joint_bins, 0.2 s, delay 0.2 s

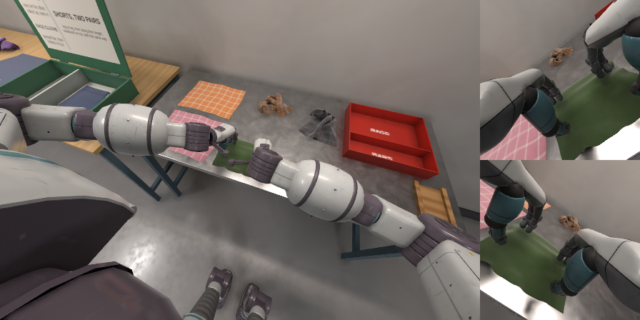R joints 67 24 -84 119 7 -88 78, 546 115 56, 13 3 -99, 98 17 13, 52, tips 22 21 153, 30 94 155, 6 94 155. L joints 65 70 -80 129 14 -58 77, 558 265 54, 12 -1 -99, -99 5 -12, 55, tips 22 -19 153, 30 -95 155, 6 -94 155. Torso joints 513. Base. Head 24 57. Camera 156 29 671, 49 22 -84, 41 -91 0

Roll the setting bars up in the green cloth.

128 130 129 130 133 126 126 86 128 137 126 128 123 127 128 125 127 125 131 128 134 128 125 129 94 128 124 127 128 130 127 128 128 128 128 128 128 128 128 128
